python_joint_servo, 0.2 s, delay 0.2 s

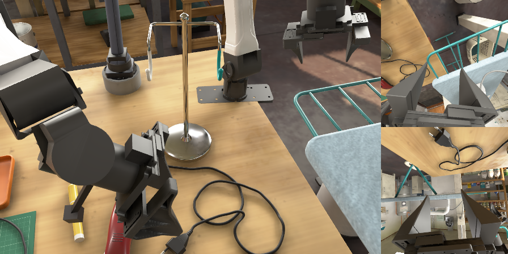R joints 37 54 34 52 48 -45, 482 130 860, -1 82 -57, -99 -9 -10, 72. L joints -24 -18 97 86 94 -46, 226 423 941, 22 17 -96, 33 91 24, 75. Camera 737 144 1288, -70 4 -71, 6 100 0
right.servo_j([0.645, 0.943, 0.588, 0.910, 0.845, -0.791])
right.gripper.move(0.072)
left.servo_j([-0.426, -0.317, 1.694, 1.493, 1.640, -0.797])
left.gripper.move(0.075)

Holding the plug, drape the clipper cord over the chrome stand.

right.servo_j([0.691, 1.073, 0.567, 0.922, 0.981, -0.758])
right.gripper.move(0.075)
